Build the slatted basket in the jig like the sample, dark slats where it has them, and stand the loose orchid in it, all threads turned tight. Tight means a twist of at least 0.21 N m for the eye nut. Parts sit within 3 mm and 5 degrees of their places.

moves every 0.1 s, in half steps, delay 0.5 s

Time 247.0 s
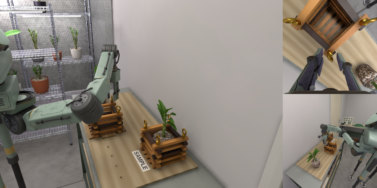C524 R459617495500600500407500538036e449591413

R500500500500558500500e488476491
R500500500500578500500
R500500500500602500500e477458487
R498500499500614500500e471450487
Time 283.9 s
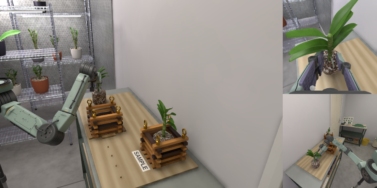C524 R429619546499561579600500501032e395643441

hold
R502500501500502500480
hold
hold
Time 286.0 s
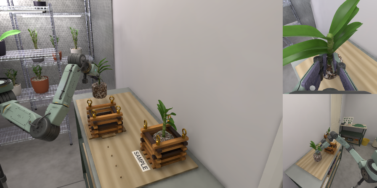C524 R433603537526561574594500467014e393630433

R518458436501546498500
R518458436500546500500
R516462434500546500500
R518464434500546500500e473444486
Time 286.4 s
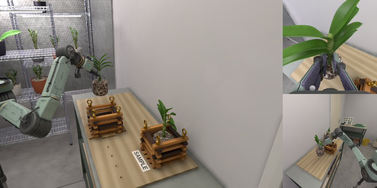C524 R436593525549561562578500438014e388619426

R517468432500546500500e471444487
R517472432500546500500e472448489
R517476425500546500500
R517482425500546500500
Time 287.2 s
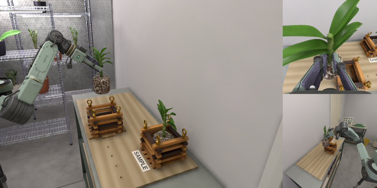C524 R444578499577561520525500403014e377597418

R505556470500522500500e469488480
R502552484e482504485
R500534494
R498516499500500500500
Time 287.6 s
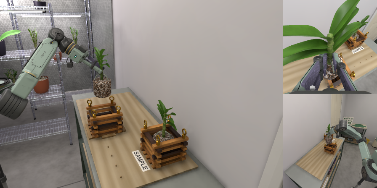C524 R447577483579561494492500400014e374591418

hold
hold
hold
R500508500499500497500
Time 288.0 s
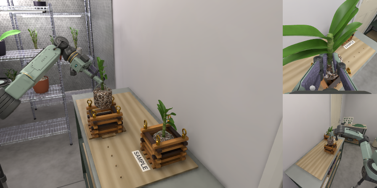C524 R449588476577561480475500403014e368589414

R498520499498500495500
R498534499
R498544499
R500558500e496526488
R500570500e493530485
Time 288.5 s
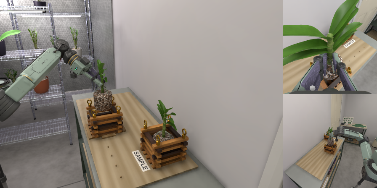C524 R449590476577561480475500403014e368591414

R498572499e496534488
R498572499e498538489
R499562502e499532491
R499548502e498522493
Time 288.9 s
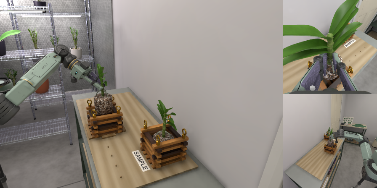C524 R449596476578559479474500403014e368595412

R500532500
R498520499
R498510499
hold
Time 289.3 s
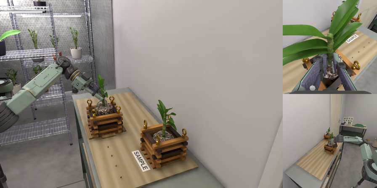C524 R449611476578559479474500403014e367601409

R500500500
hold
hold
R500502500500500500518
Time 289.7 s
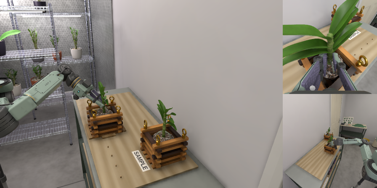C524 R449619476578559479475500403014e367605408

hold
hold
hold
hold
hold
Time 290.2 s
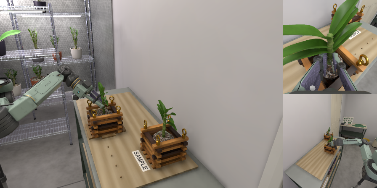C524 R448619476578559479475500403014e367606408

R496496500
R488490504
R472478507
R453464512e487466500
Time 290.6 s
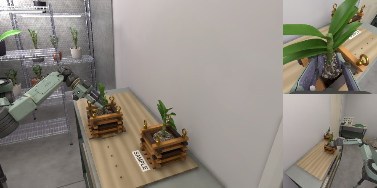C524 R448620476578559479475500403032e367606408

R439452515e472434500
R431442519e471428504
R438436517e482444508
R450428513499500502500e491454512
R465430508e495460513
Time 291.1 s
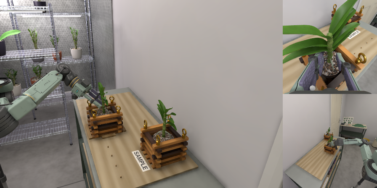C524 R446617477578559480475500403032e366605408

R478446507e496470511
R490468503
R497486501
hold
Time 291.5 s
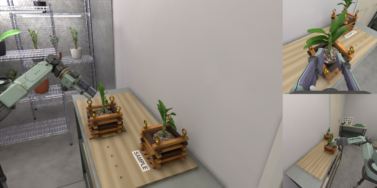C524 R433606480578559479475500403032e362593408

hold
hold
hold
hold
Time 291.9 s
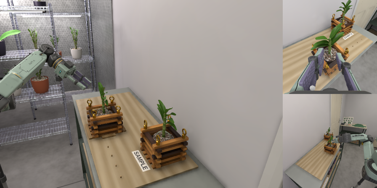C524 R427595481578559479475499403032e361587410

hold
hold
hold
hold
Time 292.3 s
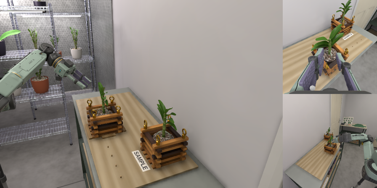C524 R427594481578559479475499403032e361586410

hold
hold
hold
hold
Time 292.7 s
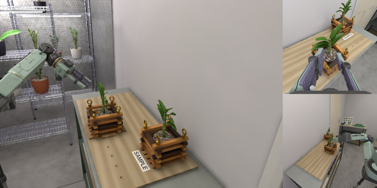C524 R427595481578559479475499403032e361586410

done
